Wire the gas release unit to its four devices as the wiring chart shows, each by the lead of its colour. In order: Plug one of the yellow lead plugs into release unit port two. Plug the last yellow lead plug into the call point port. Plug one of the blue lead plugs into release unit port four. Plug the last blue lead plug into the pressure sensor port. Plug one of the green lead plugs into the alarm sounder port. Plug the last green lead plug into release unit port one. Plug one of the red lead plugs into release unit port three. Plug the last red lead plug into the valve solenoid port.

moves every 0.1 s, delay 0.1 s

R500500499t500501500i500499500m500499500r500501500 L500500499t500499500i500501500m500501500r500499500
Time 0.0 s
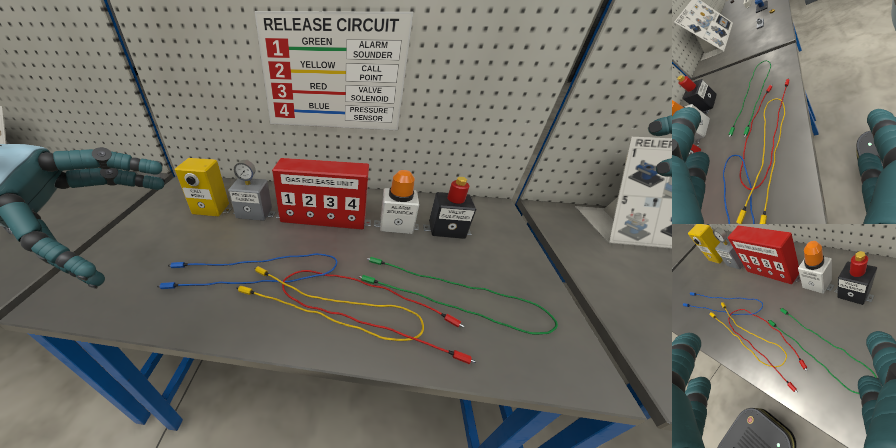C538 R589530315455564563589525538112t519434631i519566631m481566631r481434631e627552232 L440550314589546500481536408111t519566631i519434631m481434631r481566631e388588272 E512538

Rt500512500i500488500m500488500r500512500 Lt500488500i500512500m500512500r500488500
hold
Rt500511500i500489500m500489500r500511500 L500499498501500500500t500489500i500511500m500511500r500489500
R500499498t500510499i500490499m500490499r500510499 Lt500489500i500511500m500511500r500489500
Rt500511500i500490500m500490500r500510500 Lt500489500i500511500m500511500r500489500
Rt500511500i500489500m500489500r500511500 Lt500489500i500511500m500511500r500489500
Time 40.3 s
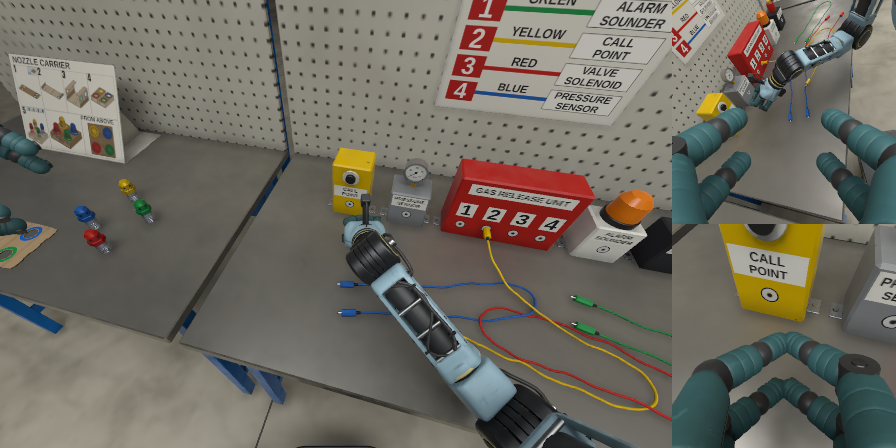C549 R513628363505554584600497496000t519497631i519506632m481505628r481495628e559617260 L424546302587546518500536407050t519533631i519467631m481467631r481533631e382584250 E500548

R472508517514519500500e456489514
R476510516514516500500e466486519
R485512515512511499500e478487518
R492512512509506499500
R498509508506503499500
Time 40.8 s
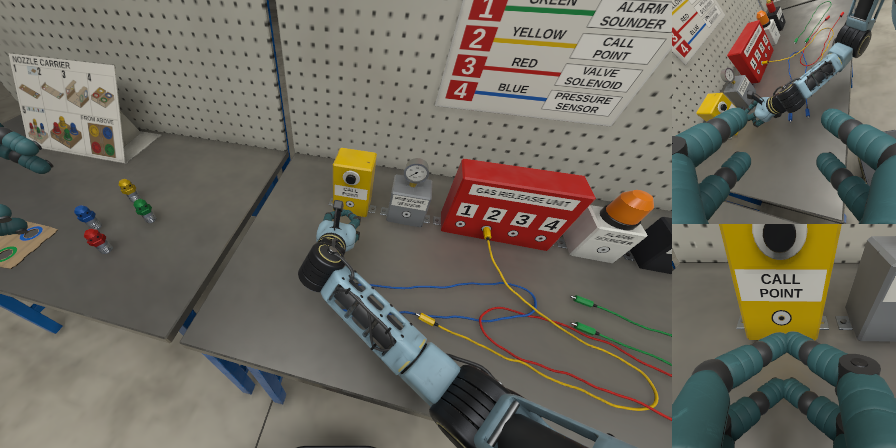C549 R506632370522540589597500476000t519497631i519506632m481505628r481495628e548614265 L424546302587546518500536407050t519533631i519467631m481467631r481533631e382584250 E500548

hold
hold
hold
hold
hold
R503499497498498500500t500517489i500470479m500479487r500521487
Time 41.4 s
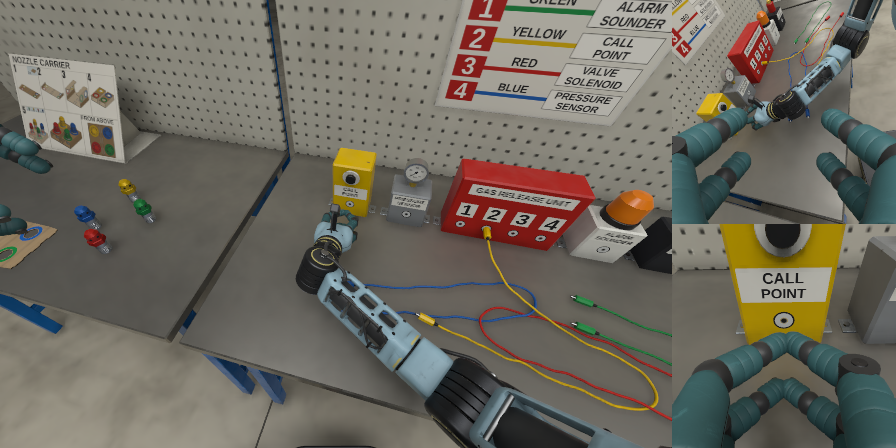C549 R505634372524536590597500474000t519497631i519506632m481505628r481495628e546612267 L424546302587546518500536407050t519533631i519467631m481467631r481533631e382584250 E500548

R506498493496496500500t500499497i500491492m500498497r500503497
R512496487492492500500t500480501i500517499m500520503r500480503
R517494482488489500500t500475501i500526500m500529503r500472503
R522493477486485499500i500527502
R525492473485482499500t500484500
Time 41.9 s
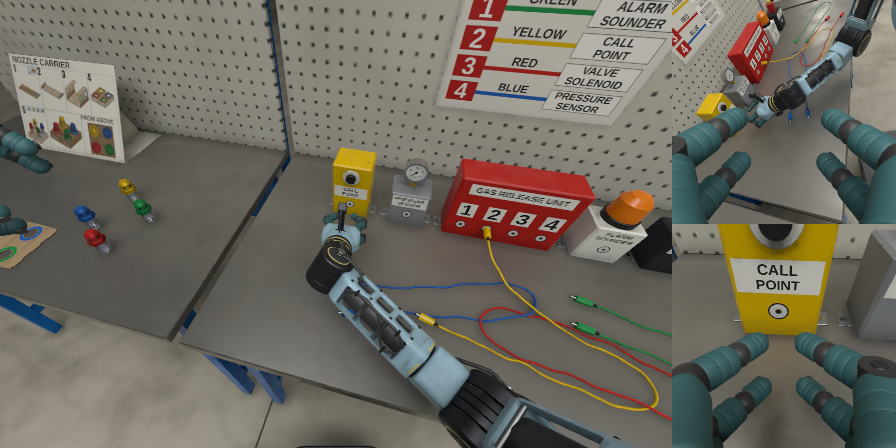C549 R509633368516544588598498483027t519477631i519521631m481522631r481477631e551615264 L424546302587546518500536407050t519533631i519467631m481467631r481533631e382584250 E500548

R527491470485480499500i500509500m500507500e546507485
R528491468485479499500e550503487
R529492466486478499500t500499500
R530494465487476499500
R531494463489475500500
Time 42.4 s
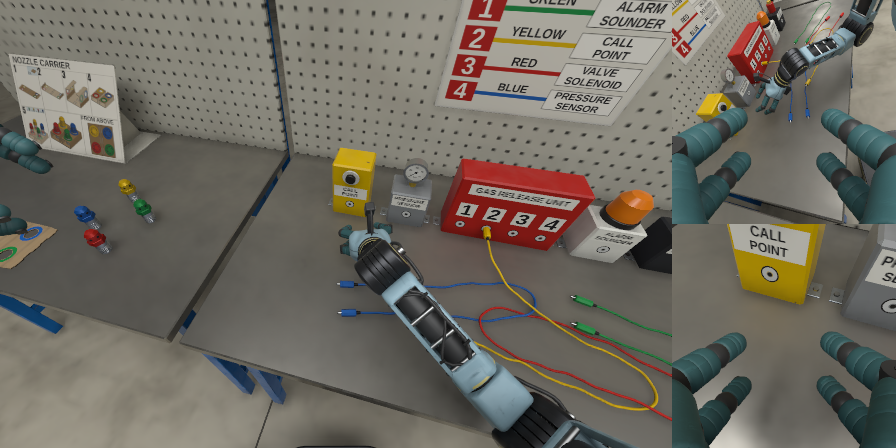C549 R519630354492562578599496514051t519467631i519534631m481533631r481467631e572618256 L424546302587546518500536407050t519533631i519467631m481467631r481533631e382584250 E500548

R532496462491475501500
R533496460493475501500
R534497459494474502500
R534499459497474503500e567466470
R534500458499474504500
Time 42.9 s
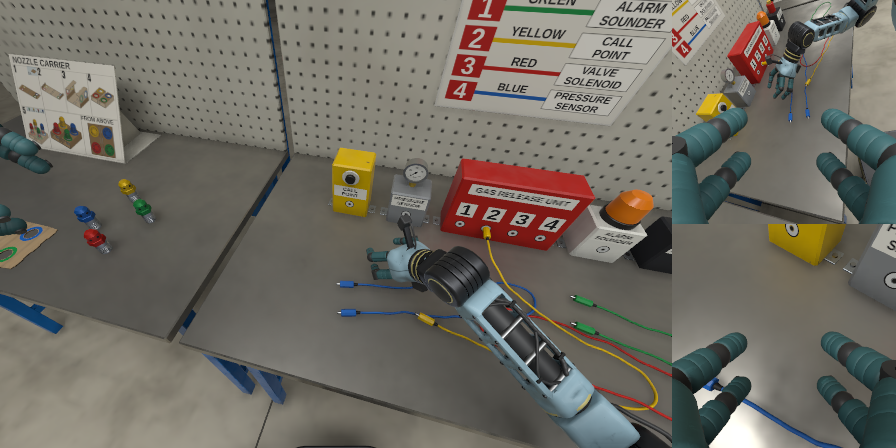C549 R531629339466569564588500547051t519467631i519534631m481533631r481466631e597610246 L424546302587546518500536407050t519533631i519467631m481467631r481533631e382584250 E500548

R534501458501474505500
R534502458503474506500
R533503459505475507500
R531503461507476508500
R528503466508479508500
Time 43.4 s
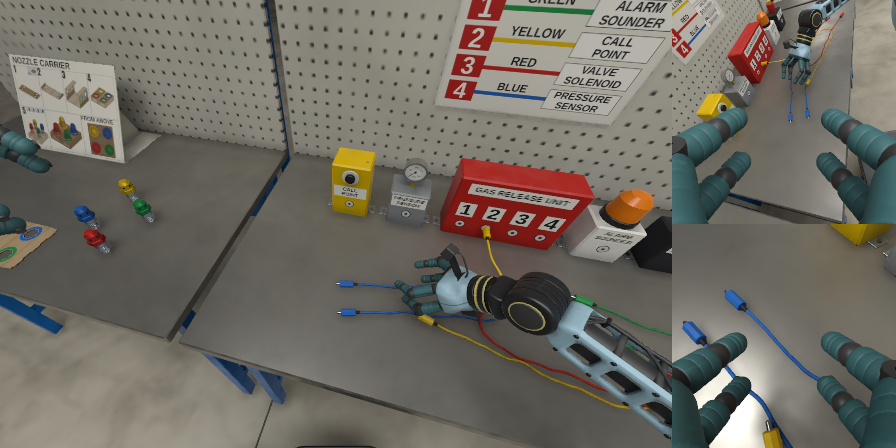C548 R543631322440563550566503575051t519467631i519534631m481533631r481466631e620586233 L424545302587546518500536407050t519533631i519467631m481467631r481533631e382584250 E500548

R526503473508483507500
R521503481507488506500
R515502486506492504500
R510501491504495503500e496507484
hold
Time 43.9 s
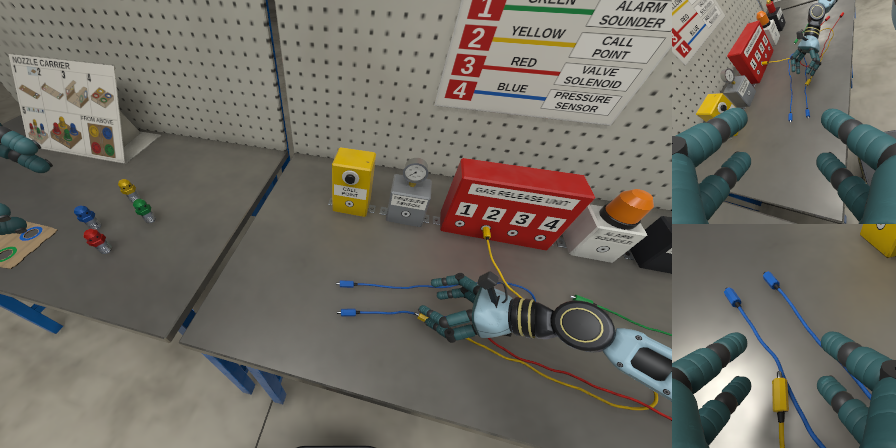C549 R550631314428554544552501585051t519467631i519534631m481533631r481466631e624576226 L424545302587546518500536407050t519533631i519467631m481467631r481533631e382584250 E500548

hold
hold
hold
hold
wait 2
R500500499
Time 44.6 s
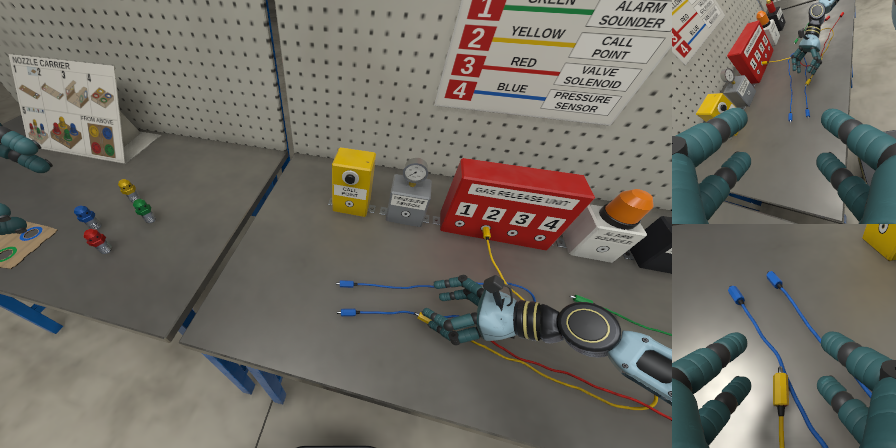C548 R550631313427553543551500586051t519467631i519534631m481533631r481466631e624576226 L424545302587546518500536407050t519533631i519467631m481467631r481533631e382584250 E500548

R499500499
hold
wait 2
R503502496501500501500t500506500i500494500m500494500r500506500
R507506494502499503500t500512500i500488500m500488500r500512500
R513514490504498507500t500512500i500488500m500488500r500512500
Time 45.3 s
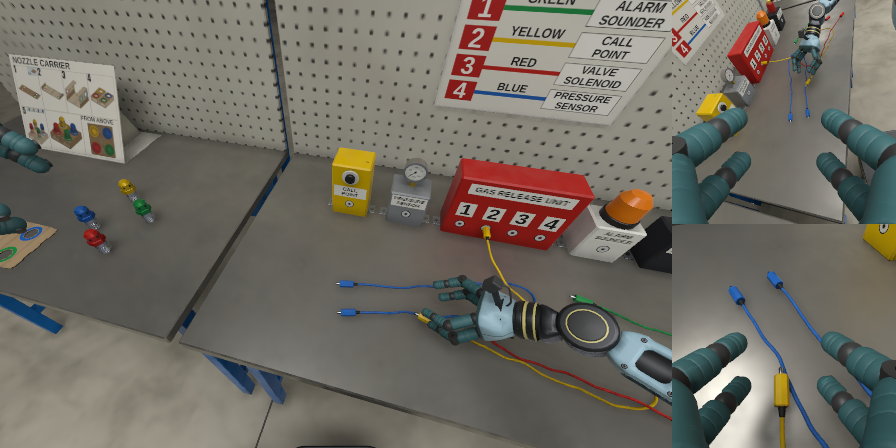C549 R550632313427553543551500586049t519468631i519533631m481533631r481467631e624576226 L424545302587546518500536407050t519533631i519467631m481467631r481533631e382584250 E500548

R517520488506498509500t500503499i500495499m500496499r500505499
R516524488506498511500t500510497i500483495m500484495r500516495
R513524490506499510500t500504499i500494499m500495499r500505499
R508520493505499508500t500511497i500484495m500484495r500516495
R504516496504499506500t500497502i500503502m500504502r500497502
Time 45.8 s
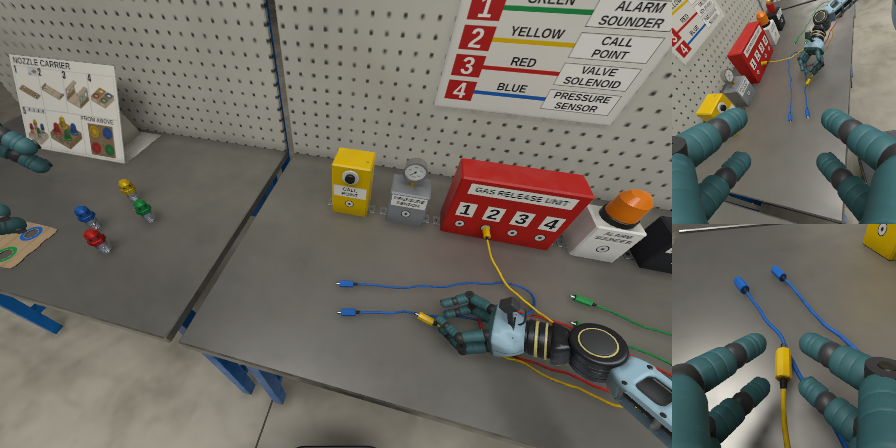C548 R556639310421541545549500587018t519482630i519516629m481516629r481484629e615589215 L424545302587546518500536407050t519533631i519467631m481467631r481533631e382584251 E500548

Rt500497502i500505502m500504502
hold
hold
hold
R500500499
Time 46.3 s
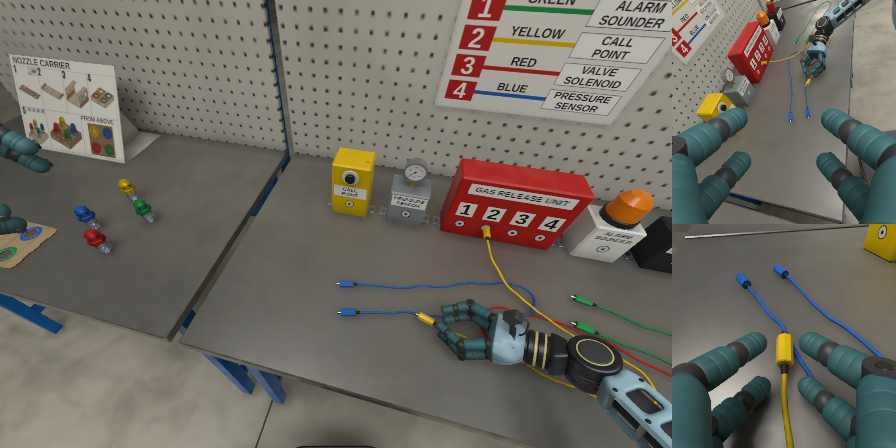C548 R557643309418535545548500587023t519480631i519519631m481519631r481481631e611594214 L424545302587546518500536407050t519533631i519467631m481467631r481533631e382584250 E500548

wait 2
R500502499
R500503499
R500505499
R501506499
R501506499
R500499499
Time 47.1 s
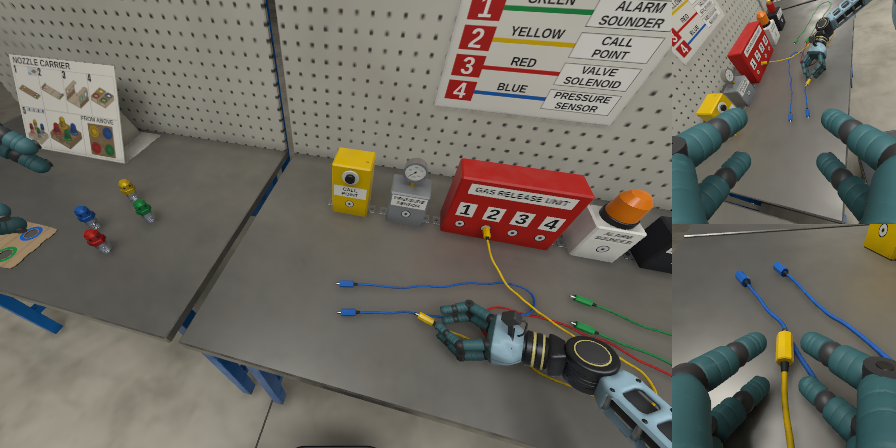C548 R556644309418535545548500588023t519480631i519519631m481519631r481481631e610595214 L424545302587546518500536407050t519533631i519467631m481467631r481533631e382584251 E500548

hold
hold
R501500499r500498501
hold
hold
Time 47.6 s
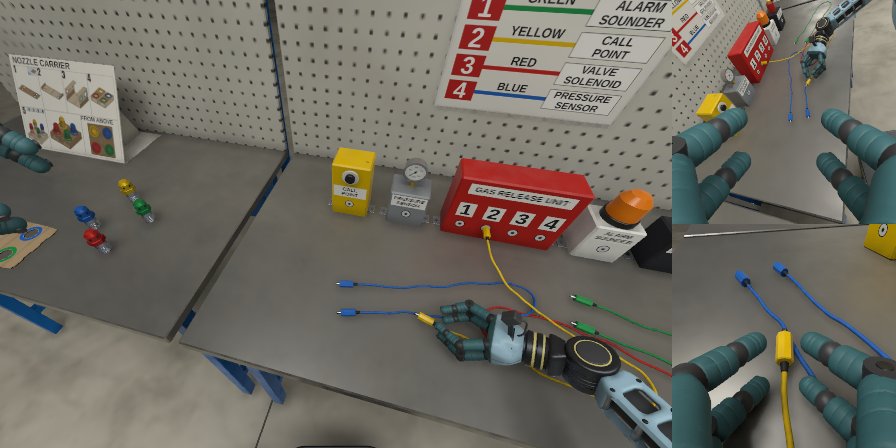C549 R556643309418535545548500587023t519480631i519519631m481519631r481481631e610595213 L424545302587546518500536407050t519533631i519467631m481467631r481533631e381584250 E500548

R499499500
R497499501
R492499504
R487499506
R485499508
